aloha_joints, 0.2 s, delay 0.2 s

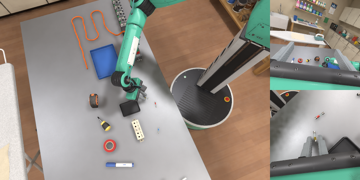R joints 12 54 -32 89 -92 78 -98, 450 -366 841, -17 53 -83, 95 30 0, 16. L joints 63 45 -58 134 41 -34 -130, 509 1 1347, 50 -86 -7, -85 -50 17, 110. Torso joints 793. Camera 698 -255 1702, -28 -19 -94, -53 85 -1
[1.101, 0.787, -1.013, 2.340, 0.713, -0.589, -2.277, 1.00, 0.212, 0.942, -0.552, 1.554, -1.604, 1.360, -1.710, 0.15, 0.793]

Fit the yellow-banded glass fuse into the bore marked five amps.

[1.101, 0.787, -1.013, 2.339, 0.713, -0.589, -2.278, 1.00, 0.206, 0.938, -0.550, 1.548, -1.605, 1.348, -1.702, 0.15, 0.793]
